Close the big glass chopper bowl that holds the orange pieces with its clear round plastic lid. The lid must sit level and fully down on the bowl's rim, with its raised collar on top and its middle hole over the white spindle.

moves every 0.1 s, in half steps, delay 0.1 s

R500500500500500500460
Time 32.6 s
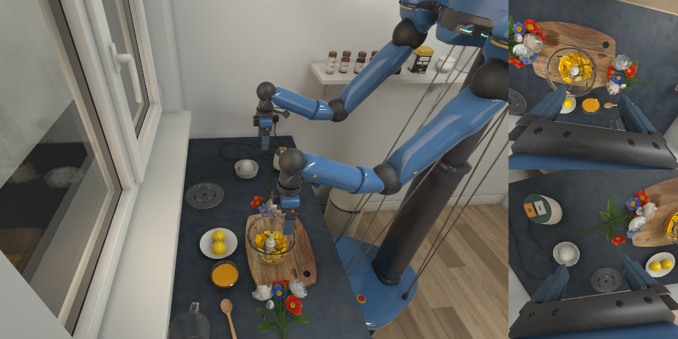C539 R516677519500600500511500401094e592641528 L529677407500600500511500401094e605641419

R483490492499498506460 L486480487499498506500
R457474483497494514460 L467450464497494514500
R436462472494492519460 L456428448496492520500
R427456468493490523470 L453420441495490522500
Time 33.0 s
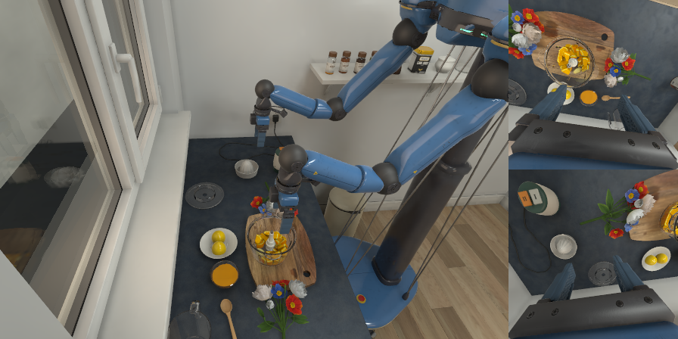C539 R507672515491600497515499401056e588638527 L523668401491600498515499401094e601638417

R425454468495490525500 L458416438495490523500
R425454468495490525500 L462412439493490523500
R427454468493490525500 L466410438493490523500
R427452468493490525500 L470408439493490523500
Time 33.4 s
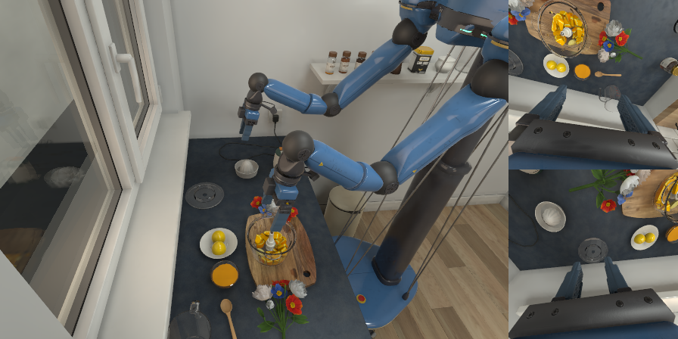C539 R490662508473596492523498403040e581632525 L514649387474596493523499403094e596633410

R425452468493490525500 L474408437493490523500
R425454468495490523500 L479408436492490521500
R425454468495490525500 L484406437492490521500
R425452468493490525500 L488404438492490521500
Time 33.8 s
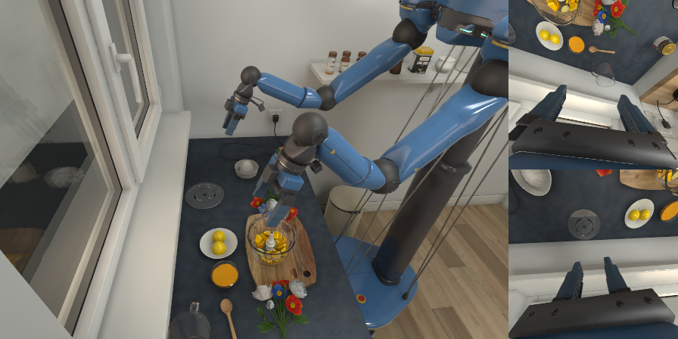C539 R473652501457589485531499405040e574624523 L509628373459590485530498405094e591626404

R431454469493490523500 L494408440492490521500
R438458473494492521500 L497412444492490521500
R461472482497496516500 L500436461493494515500
R485488493498498508500 L501472484
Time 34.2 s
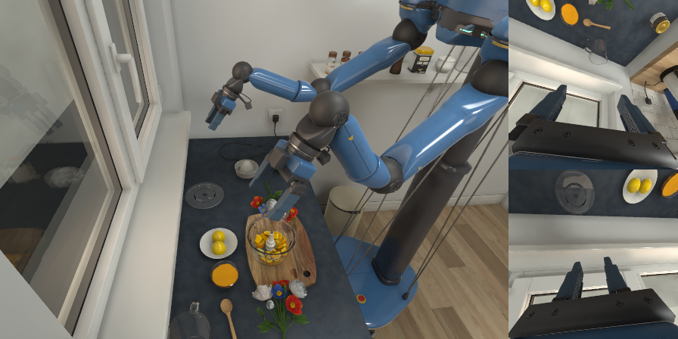C539 R460644496446581479536500407040e569616522 L508610361448583477537497407094e588620397

R498498500
hold
hold
hold
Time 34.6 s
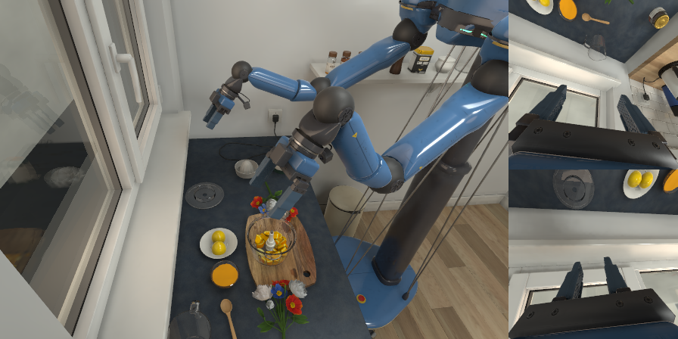C539 R460643496445581479536500407040e569616522 L508610361448582477537497407094e588620397

hold
R502504500 L502504500
R502512500e500510500 L502510500e500512500
R500520500e498520500 L500518500e498520500
R500526500e498526500 L500524500e498526500
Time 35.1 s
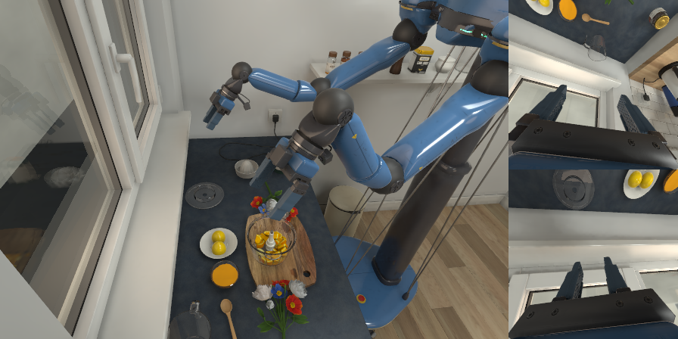C539 R460646496445581479536500407040e569619522 L508611361448582477537497407094e588622397

R500530500e498532500 L500530500e498532500
R500538500e500538500 L500538500e500538500
R500544500e500540500 L500546500e502544500
R502550500e502542500 L500550500e504546503
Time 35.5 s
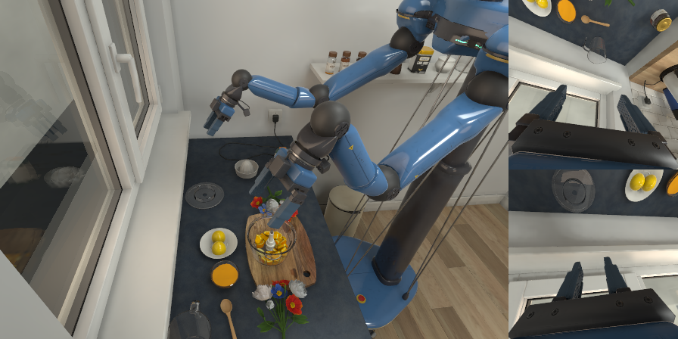C539 R460653496445581479536500407040e569627522 L508619361448582477537497407094e589630397

R502544500e500540500 L502544500e502542502
R500538500e500538500 L502536500e500538500
R500536500e498538500 L500536500e500538500
R502538500e500540500 L500538500e500540500
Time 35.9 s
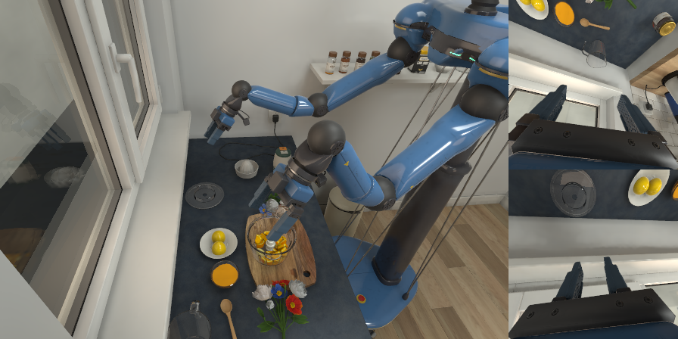C539 R460663496445581479536500407040e569635522 L508629361448582477537497407094e589639398

R502536500e498538500 L500536500e498538500
R500536500e498538500 L500538500e500538500
R500536500e498538500 L502536500e500538500
R502540500e500538500 L502538500e500540500
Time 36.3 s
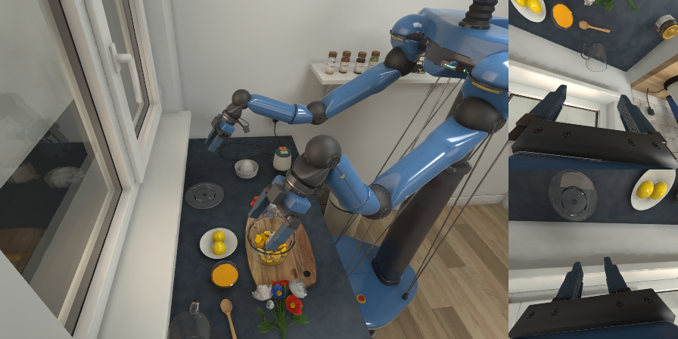C539 R460672496445581479536500407040e569644522 L508638361448582477537497407094e589648398

R502536500e500536500 L500534500e498536500
R500534500e498536500 L500536500e498536500
R500538500e498538500 L502540500e500540500
R500540500e500540500 L502540500e500542500
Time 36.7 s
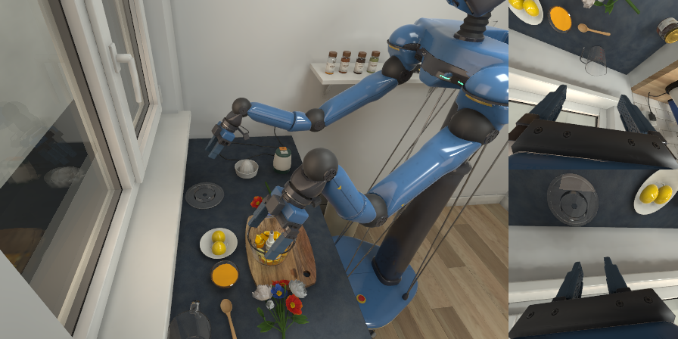C539 R460680496445581479536500407040e569653522 L508646361448582477537497407094e589657398

R500538500e500540500 L500538500e498540500
R502540500e500540500 L500540500e500540500
R502536500e500538500 L500536500e500538500
R500534500e498536500 L502534500e498538500
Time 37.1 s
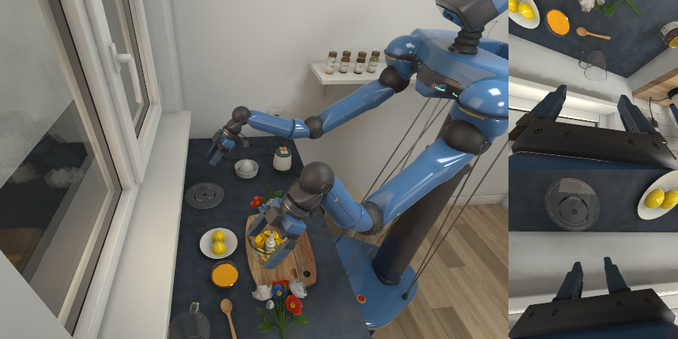C539 R460689496445581479536500407040e569662522 L508655361448582477537497407094e589665398

R500538500e498538500 L502538500e500540500
R502542500e500540500 L500540500e500540500
R502538500e500538500 L500538500e500538500
R500534500e498536500 L500536500e500538500
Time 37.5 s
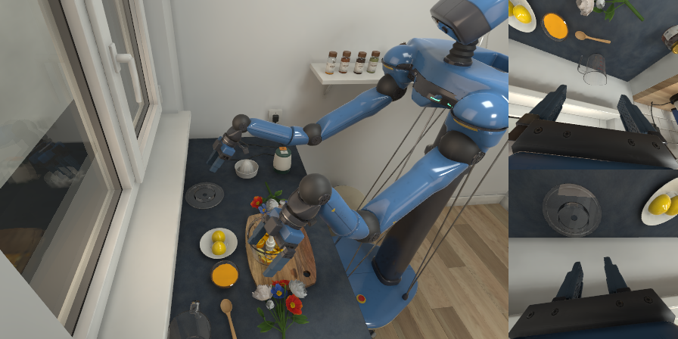C539 R460698496445581479536500407040e569670522 L508664361448582477537497407094e589674398

R500538500e498538500 L502538500e500540500
R500540500e500540500 L502540500e500540500
R502538500e500538500 L500536500e498538500
R502536500e500538500 L500536500e498536500
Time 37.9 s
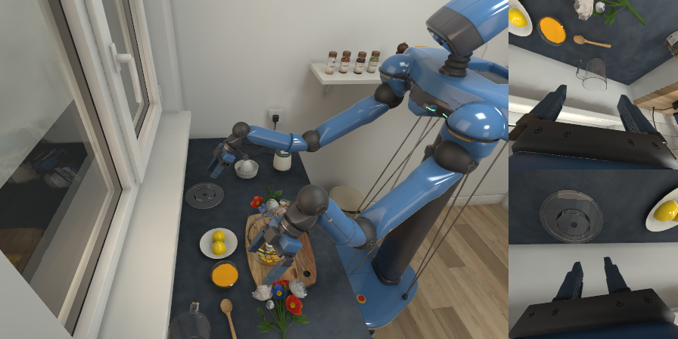C539 R460707496445581479536500407040e569679522 L508672361448582477537497407094e589683397

R500536500e498536500 L500536502e500538500
R500538500e498538500 L500538500e500540500
R500538500e500540500 L500538500e500540500
R502538500e500540500 L502540500e500540500
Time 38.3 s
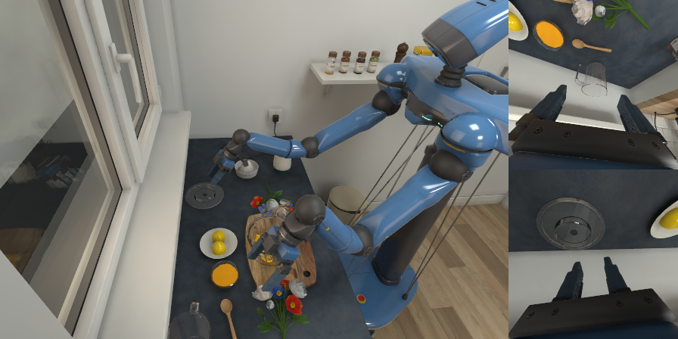C539 R460715496445581479536500407040e569687522 L508681361448582477537497407094e589691398

R502538500e500538500 L502538500e500540500
R500538500e498538500 L500536500e500538500
R500536500e498538500 L500534500e498538500
R500530500e498538500 L500530500e496536499
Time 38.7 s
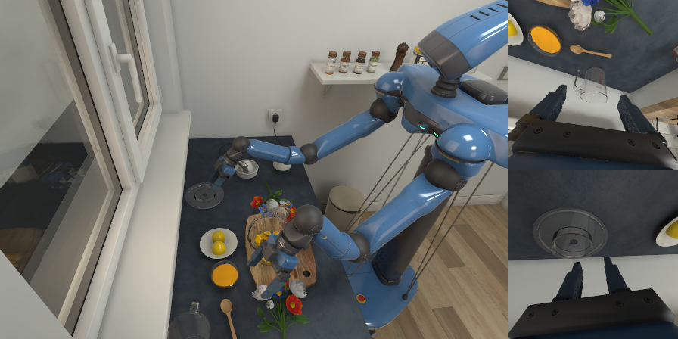C539 R460724496445581479536500407040e569696522 L508689361448582477537497407094e589700398

R500522500e498532500 L500524500e494530499
R500516500e498522500 L502516500e498520500
R502508500e500510500 L502510500e500510500
R502502500
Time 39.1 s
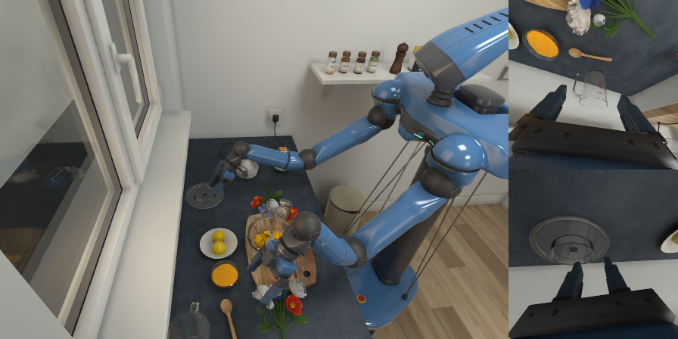C539 R460728496445581479536500407040e569701522 L508694361448582477537497407094e588704397

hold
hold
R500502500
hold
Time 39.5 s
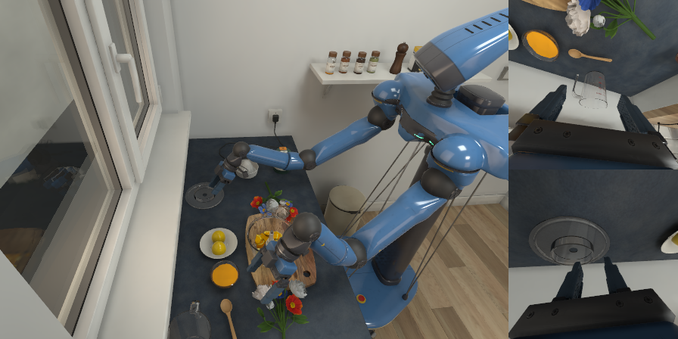C539 R460728496445581479536500407040e569701522 L508695361448582477537497407094e588704397

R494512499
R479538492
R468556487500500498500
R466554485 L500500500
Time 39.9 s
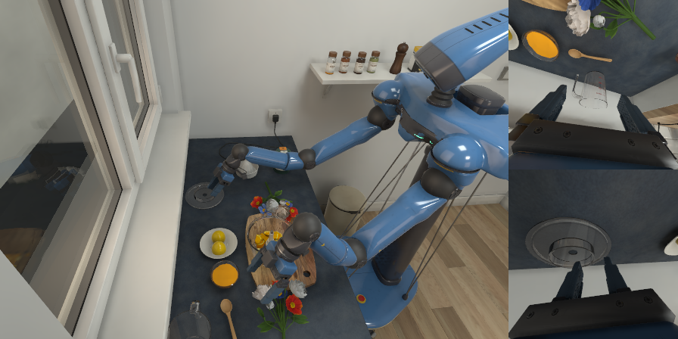C539 R457734495445581479536500407040e566697521 L508694361448582477537497407094e588704397

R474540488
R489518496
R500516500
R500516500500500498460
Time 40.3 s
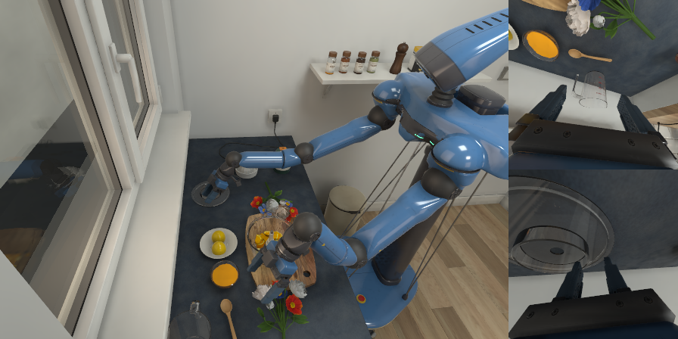C539 R453739493445581479536501407041e563691520 L509694361448582477537497407094e588704397

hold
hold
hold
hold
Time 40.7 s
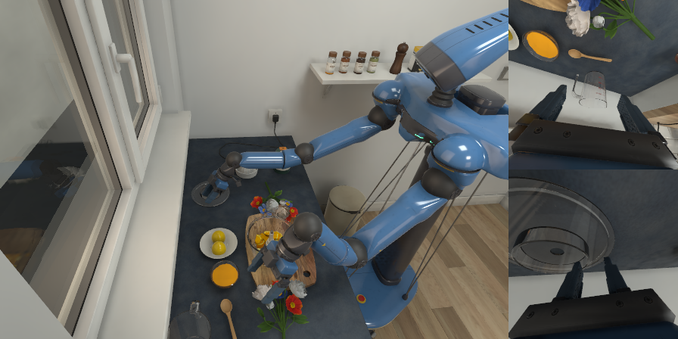C539 R452739493444581480536501407035e563691520 L509694361448582477537497407094e588704397

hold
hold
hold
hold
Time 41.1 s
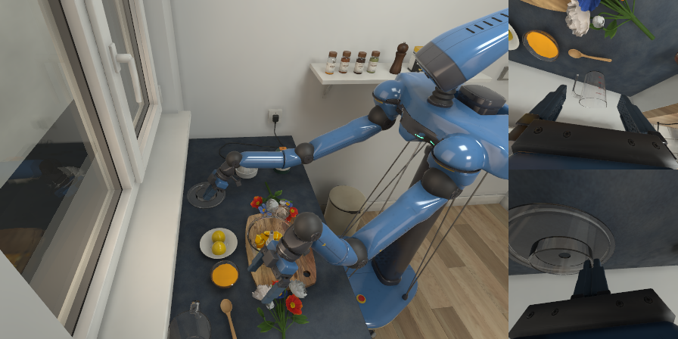C539 R452739493444580479536501407004e563691520 L509694361448582477537497407094e588704397

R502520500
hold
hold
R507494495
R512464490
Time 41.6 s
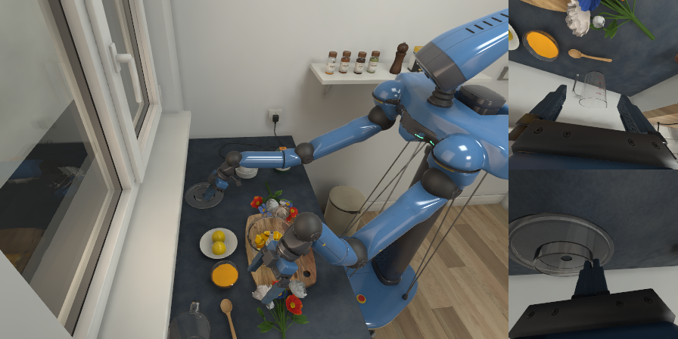C539 R452739493445581479536501407004e563692520 L508694361448582477537497407094e588704397

R517428479
R531410470
R541410460
R545416452
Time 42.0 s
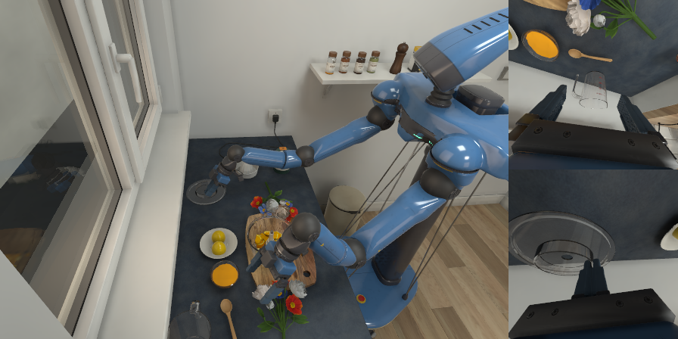C539 R457724487445581479536500407004e566695516 L508694361448582477537497407094e588704397

R548426447
R553432444
R558440439
R563450434
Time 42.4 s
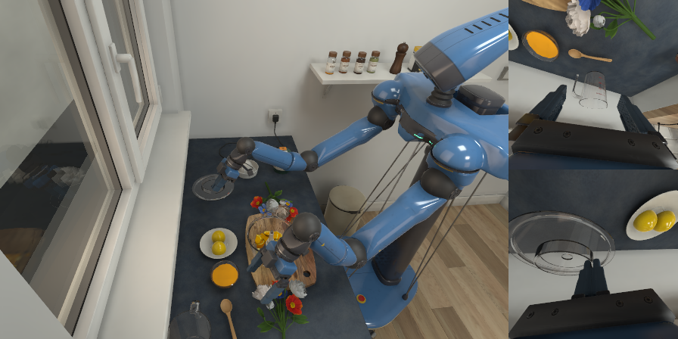C539 R468708475445581479536500407004e569696509 L508695361448582477537497407094e588704397

R568464428
R570476427
R570488427
R571494425
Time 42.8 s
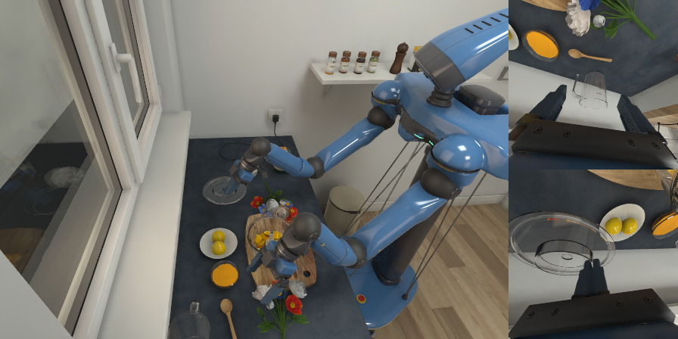C539 R483701460445581479536500407004e575699500 L508695361448582477537497407094e588704397

R573498425
R573500425
R573502425
R571500425500498498500
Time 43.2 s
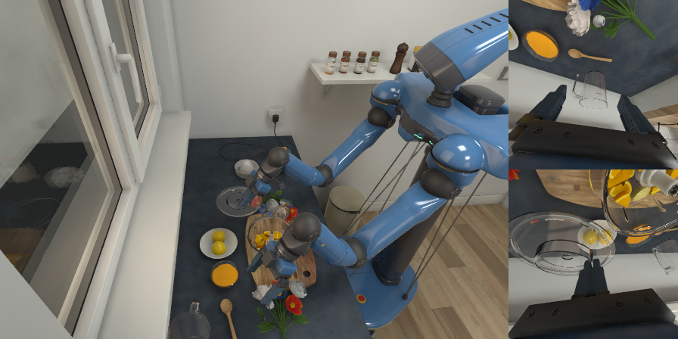C539 R499701443446581479536500407004e583703490 L508695361448582477537497407094e588704397

R570500427
R570500427
R570500427
R570500429
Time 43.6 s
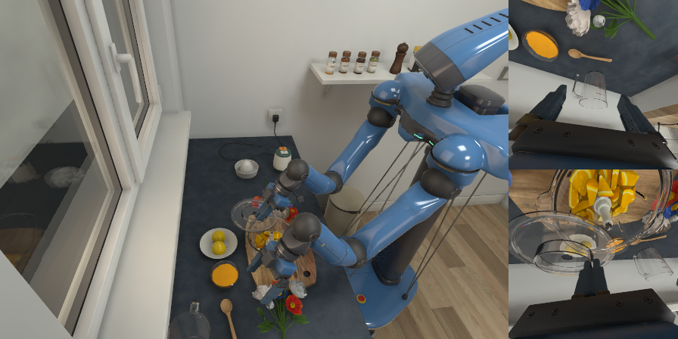C539 R514701426446582479537500407004e591703481 L508695361448582477537497407094e588704397

R560500439
R547500453
R526500473
hold
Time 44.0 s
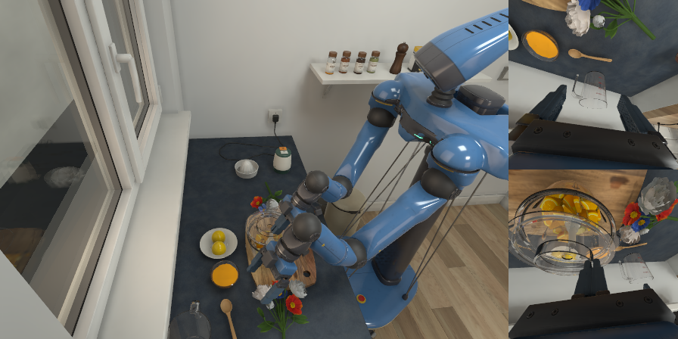C539 R526702414446582479537500407004e597702476 L508695361448582477537497407094e588704397

hold
R500498502
hold
hold
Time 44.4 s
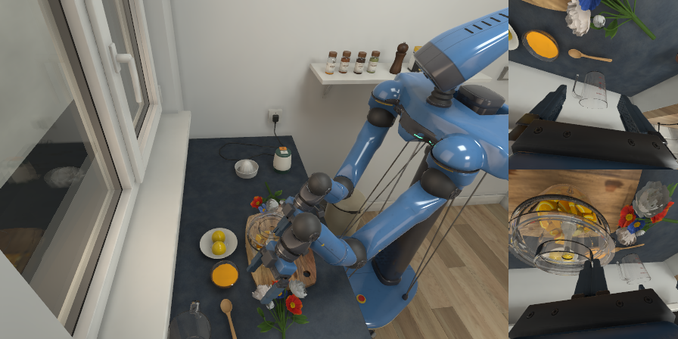C539 R526702413446582479537500407004e597702476 L508695361448582477537497407094e588704397

hold
R502498500
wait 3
R500510500507500504500
R500522500511500504500
R500528500507500504500
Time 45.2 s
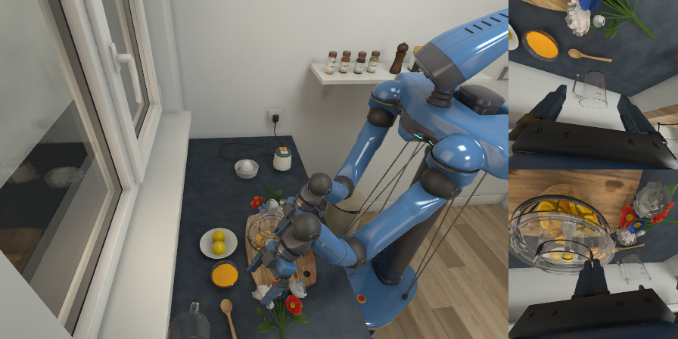C539 R526703413445582481537504407004e598703475 L508695361448582477537497407094e588704397

R500528500
R500522500502500500500
R502514502
R502506500
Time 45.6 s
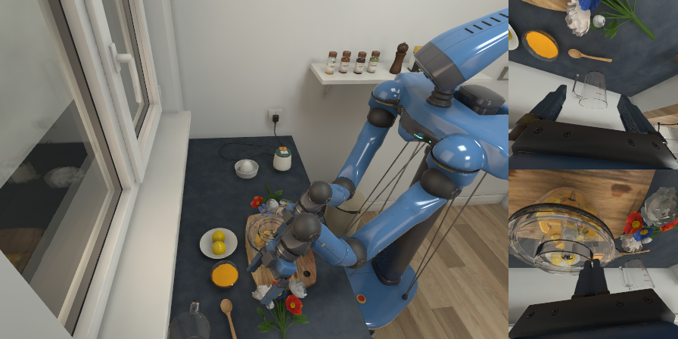C539 R526709413445582484537506407004e599705476 L508695361448582477537497407094e588704397

hold
hold
R500502500500500500523
hold
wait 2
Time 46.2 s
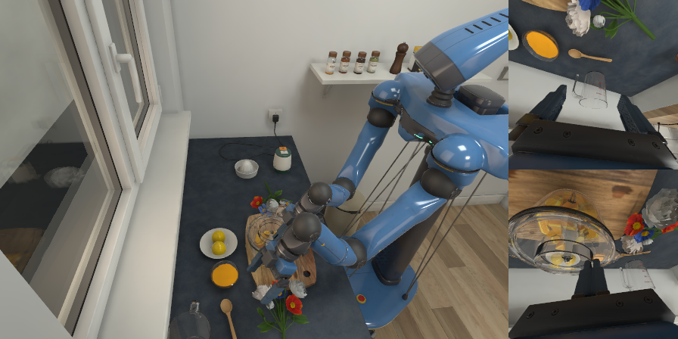C539 R526709413444582484537506407005e599705476 L508694361448582477537497407094e588704397

hold
hold
R500482500
R500452502
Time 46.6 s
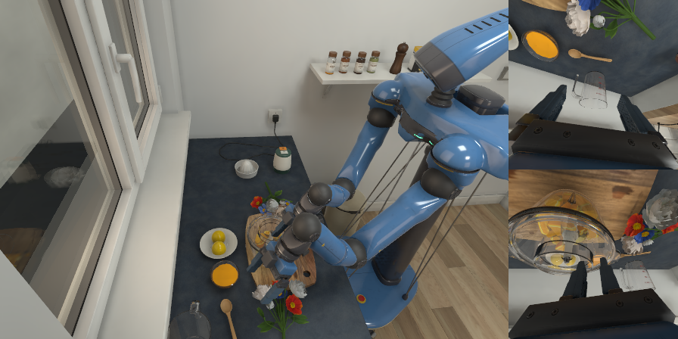C539 R526709413445582484537507407027e599704476 L508695361448582477537497407094e588704397

R499428512496500499540
R498416528494500499540
R496418540492500498540
R495426544492500498540
